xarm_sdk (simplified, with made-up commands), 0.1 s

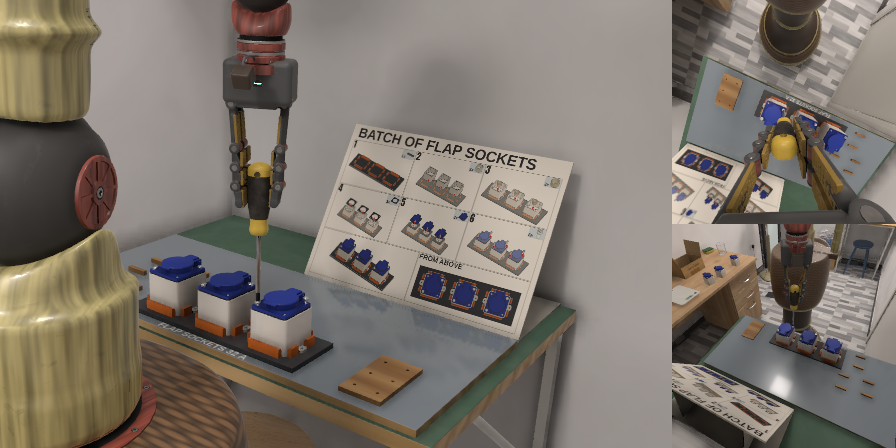R 508 172 252, 0 -1 -100, -45 89 0, 31. Camera -309 -507 559, 79 53 -31, 57 -82 5
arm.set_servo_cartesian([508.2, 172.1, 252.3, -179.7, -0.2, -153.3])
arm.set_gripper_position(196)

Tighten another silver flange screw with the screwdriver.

arm.set_servo_cartesian([508.4, 170.6, 249.6, -179.8, 0.2, -182.8])
arm.set_gripper_position(139)
